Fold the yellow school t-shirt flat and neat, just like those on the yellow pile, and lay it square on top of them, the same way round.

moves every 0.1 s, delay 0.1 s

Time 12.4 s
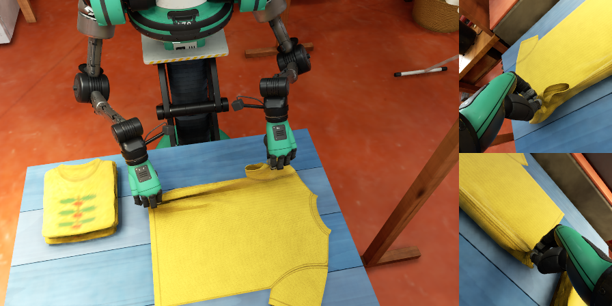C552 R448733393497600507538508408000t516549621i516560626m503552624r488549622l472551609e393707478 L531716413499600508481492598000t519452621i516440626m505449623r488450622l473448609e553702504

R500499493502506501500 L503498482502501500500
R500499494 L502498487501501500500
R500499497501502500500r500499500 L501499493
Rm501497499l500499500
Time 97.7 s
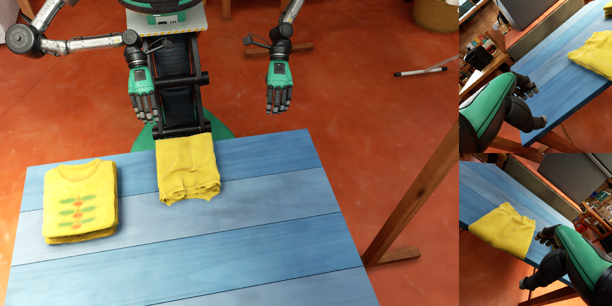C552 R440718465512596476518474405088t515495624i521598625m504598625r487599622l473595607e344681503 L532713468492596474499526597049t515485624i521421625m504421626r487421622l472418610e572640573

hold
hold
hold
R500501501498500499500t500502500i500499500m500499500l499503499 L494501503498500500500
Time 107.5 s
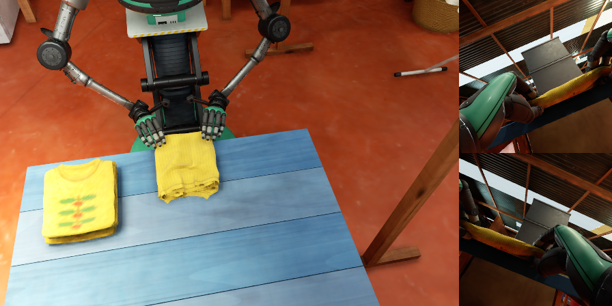C552 R446742452548529417506405469004t517541622i521561625m504560625r488556622l472558609e357698511 L481740458484529406494595530003t515465625i520447626m505447627r487452622l472451609e541702555

R500493500502500500500m500494498l500499500 L500494500502500500500
R500491500503500500500 L500491500503500500500
R500490499503500501500i499490497 L500489499504500500500
R500487499504500501500 L501487498504500501500
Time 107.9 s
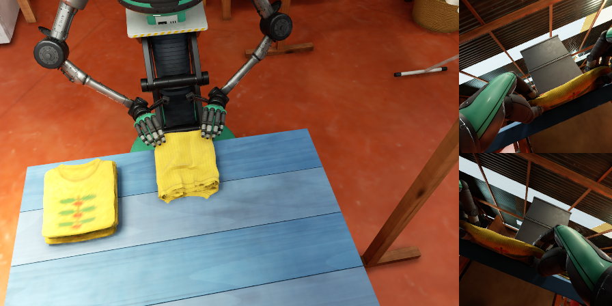C552 R446740452548532418506406467004t517541622i521561625m504560625r488555622l472557609e355697511 L481738458484532407494594533003t515465625i520447626m505447627r487452622l472451609e543701556

R500485499504499501500 L500485498504500501500
R501484499505499501500t500514495 L500484498505500501500
R501483497506500501500 L500483498506500501500
R501482496507500501500i500489497r500499500 L502482496507500501500
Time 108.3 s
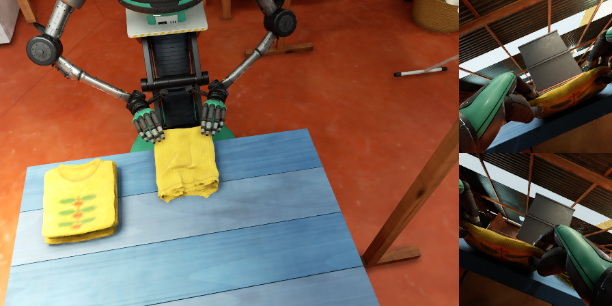C552 R446733451547539421508409459004t517541623i520561625m504560625r488555622l472557609e350693511 L481732457483539410493591541003t515465625i520447626m505447627r487452622l472451609e547698558

R501482495507500501500i500489496m500494498l500499500 L502482495507500501500
R501482494507500501500i500488496 L501482493506500501500
R501483494506500501500t501515494r500499500 L501483493505500501500
R501486494505500501500 L501485494505500501500
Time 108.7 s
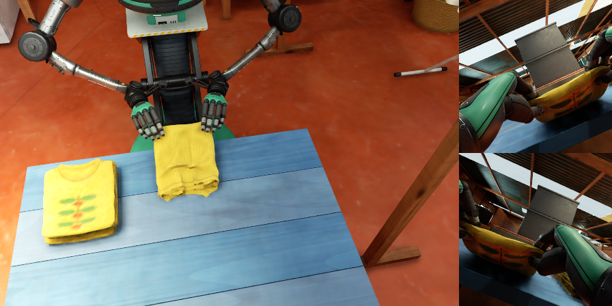C552 R446727449547546425509413452004t517541623i521560625m504559626r488554622l472556609e347690510 L481726455483546413491587548003t515465625i520447626m505447627r487452622l472451609e550695559

R501489496504500500500 L501489496504500501500
R500494498 L501494497
L500498499
hold
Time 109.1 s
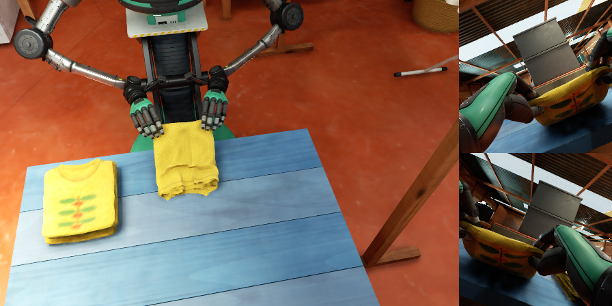C552 R446724448546550427509415448004t517541623i521560625m504559626r488554622l472556609e345688510 L482722454482550415490585552003t515465625i520447626m505447627r487452622l472451609e551694558

hold
R500499500 L500499500
R501496498501500501500 L501496498502500500500
R501492497502500501500 L501493497503500500500
R500490495503499501500 L501490495503500500500
